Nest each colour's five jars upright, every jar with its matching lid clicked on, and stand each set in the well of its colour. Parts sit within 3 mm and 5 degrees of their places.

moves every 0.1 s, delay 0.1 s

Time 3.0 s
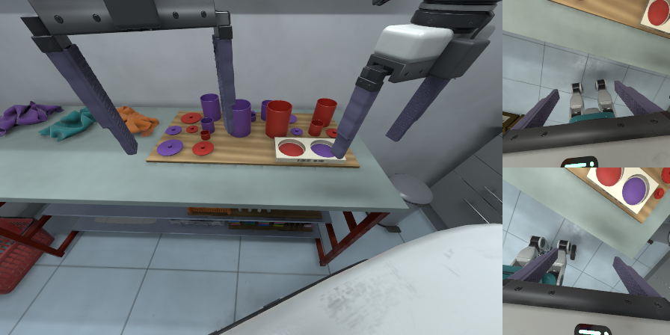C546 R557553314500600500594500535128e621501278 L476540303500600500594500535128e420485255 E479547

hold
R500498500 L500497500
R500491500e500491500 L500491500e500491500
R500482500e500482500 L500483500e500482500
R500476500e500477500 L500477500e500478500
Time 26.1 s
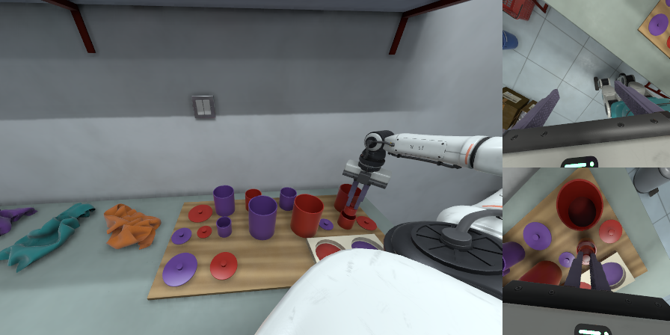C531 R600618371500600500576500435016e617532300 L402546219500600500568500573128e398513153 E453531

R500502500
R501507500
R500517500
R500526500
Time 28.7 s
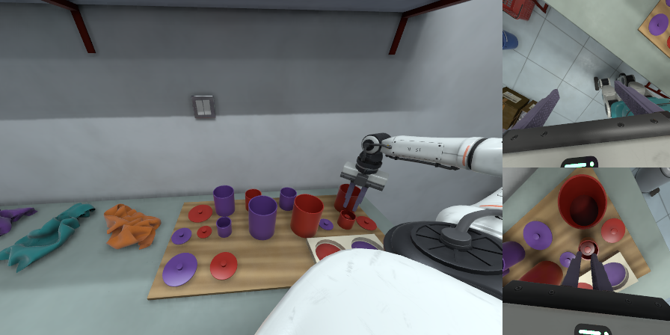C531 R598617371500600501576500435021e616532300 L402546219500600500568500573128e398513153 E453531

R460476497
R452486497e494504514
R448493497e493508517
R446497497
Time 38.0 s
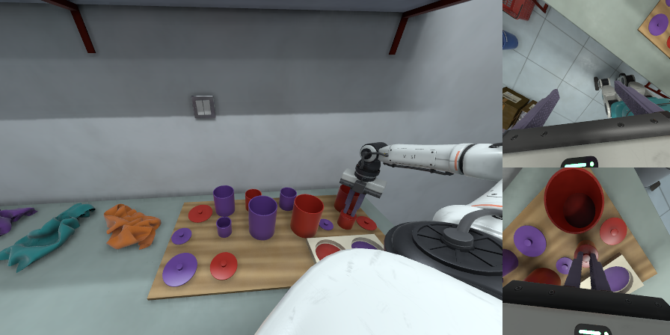C531 R601628371500600500572500431016e616534303 L402547219500600500568500573128e398513152 E453531

R501512500
R501515500
hold
R500511500
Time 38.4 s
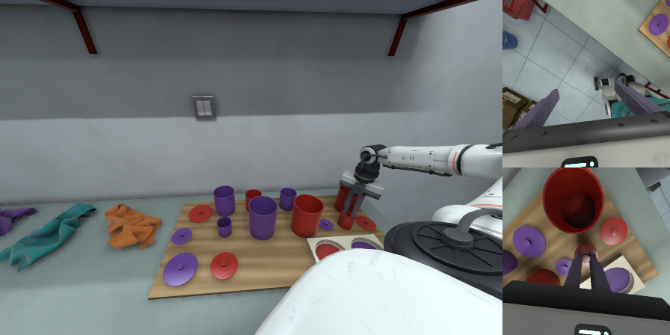C531 R601629372500600500572500431016e616534304 L402547219500600500568500573128e399513153 E453531

R500504500
R500497500
R500489500
R500481500
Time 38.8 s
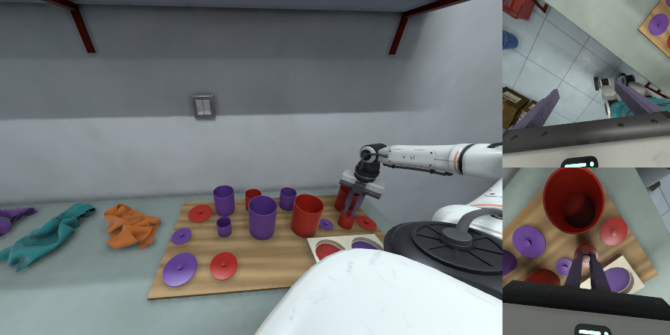C531 R601627371500600500572500431016e616533302 L402546219500600500568500573128e398513152 E453531

R500478499e503499493
R500481500
R500489500
R500496500
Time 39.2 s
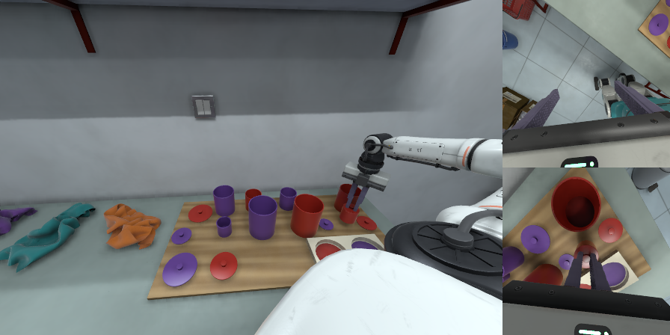C531 R601619371500600500572500431016e616533300 L402546219500600500568500573128e398513153 E453531

hold
hold
R497498502
R493494504
R487488508
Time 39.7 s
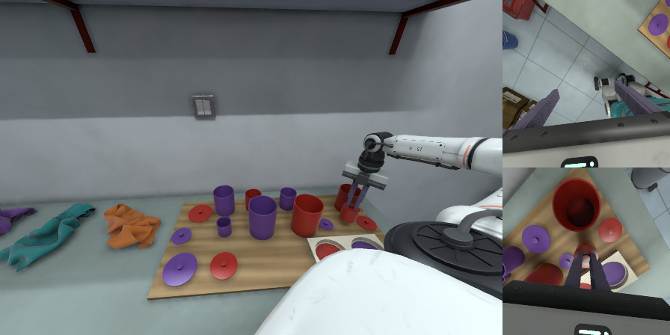C531 R600619372500600500572500431016e616533301 L402546219500600500568500573128e398513153 E453531

R480483513
R474478516500501500500
R470475517
R468474517
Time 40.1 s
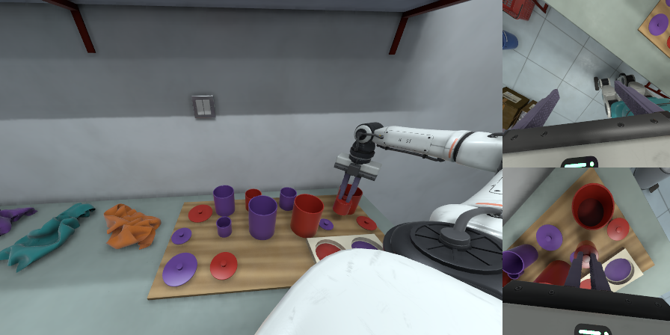C531 R592611377500600500572500431016e614533306 L402546219500600500568500573128e398513153 E453531

R467473517
R466473517
R465474517
R461479516500501500500
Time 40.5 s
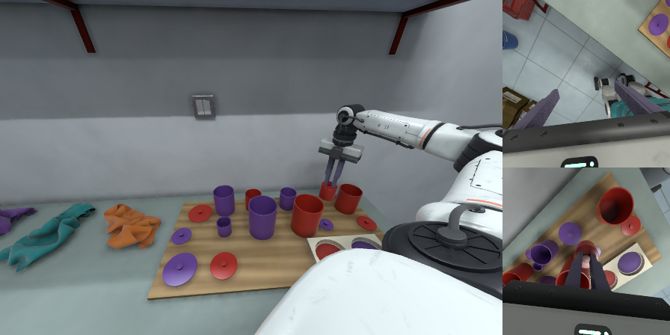C531 R576598385500600500572500430016e606537319 L402546219500600500568500573128e398513153 E453531

R458485515
R454494515
R450502515
R448508513501501500500
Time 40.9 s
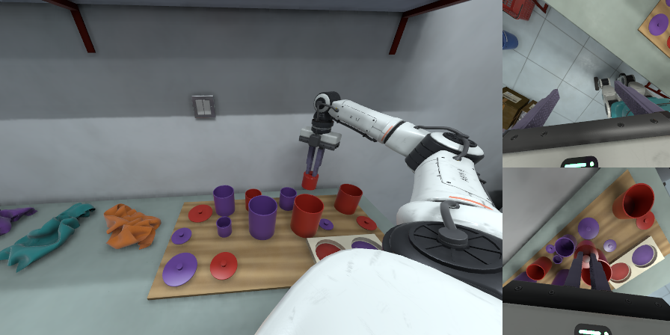C531 R560593391500600499571500430016e597542329 L402546219500600500568500573128e398513153 E453531

R448511511e466510523
R447512509e465507520
R446512507
R447513504
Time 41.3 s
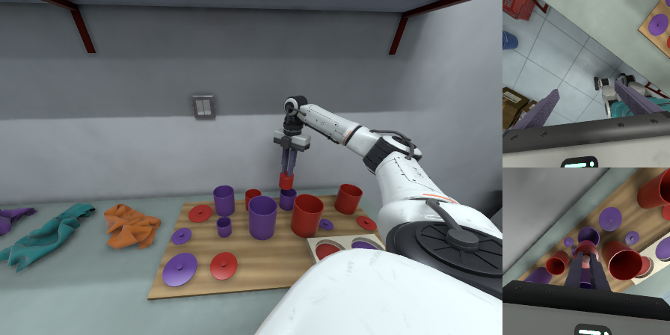C531 R537597397500600500570500429016e581547339 L402546219500600500568500573128e398513153 E453531

R447513502500501500500
R452511501
R459510500
R471507499
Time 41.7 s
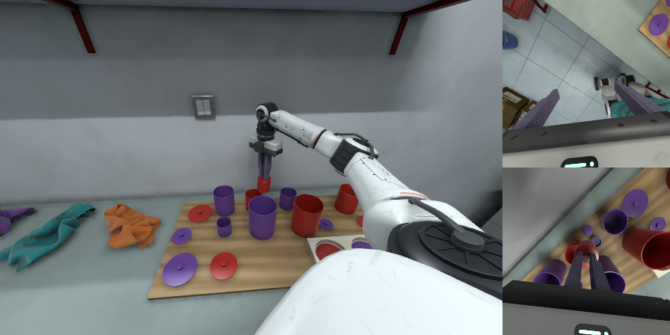C531 R514603398501600499570499428016e564551345 L402546219500600500568500573128e398513152 E453531

R482504499
R492502499
hold
hold
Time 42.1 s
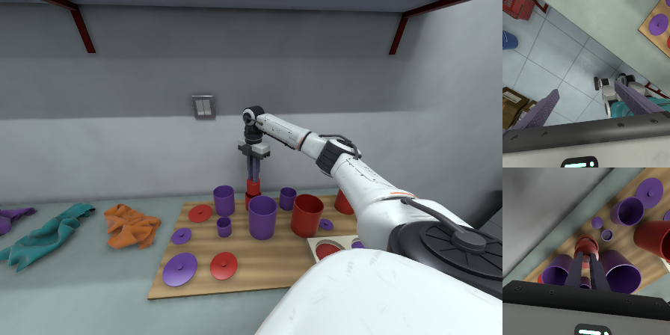C531 R505605398500600500570500428016e557552346 L402546219500600500568500573128e398513153 E453531

hold
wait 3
R501500500
hold
hold
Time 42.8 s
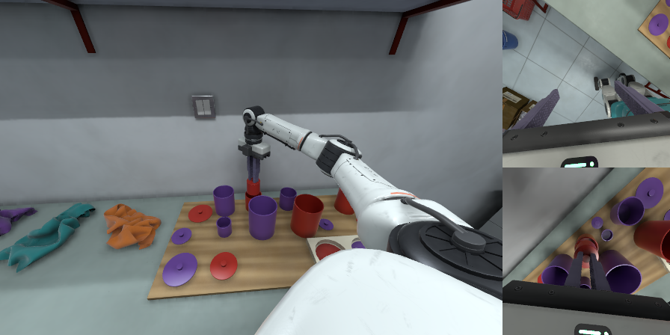C531 R505605398500600500570500428016e558552346 L402546219500600500568500573128e398513152 E453531

hold
R500502499
R501505499
R501513499
R500520500
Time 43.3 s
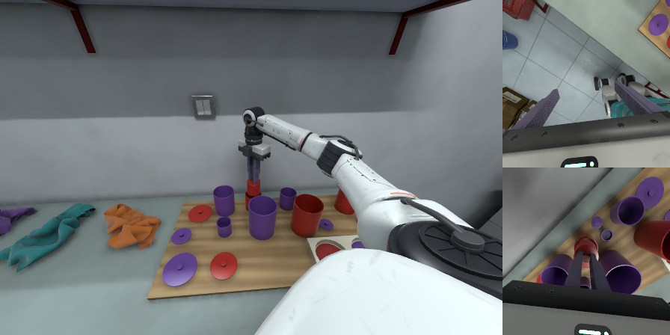C531 R506607397500600500570500428016e558553346 L402546219500600500568500573128e398513153 E453531

R500522500
R500523500
R500522500
R500522500
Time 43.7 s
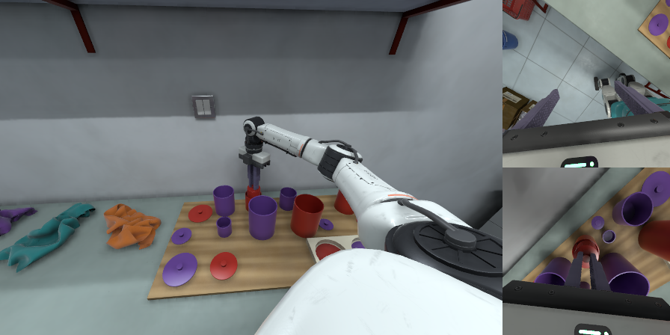C531 R506617397500600500570499428016e559556345 L402546219500600500568500573128e398513152 E453531

R500522500
R500522500
R500516500
R500509500
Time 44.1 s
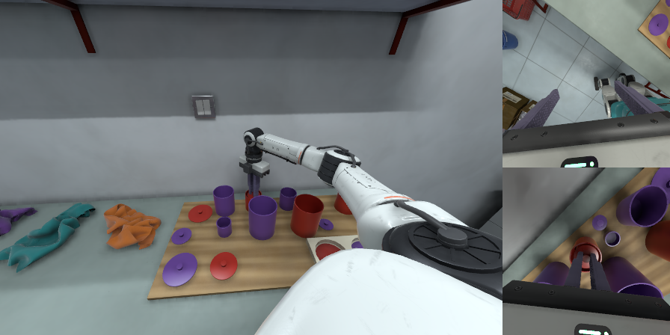C531 R506626397500600500570499428016e559559345 L402546219500600500568500573128e398513152 E453531

hold
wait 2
R500501500500500500516
hold
hold
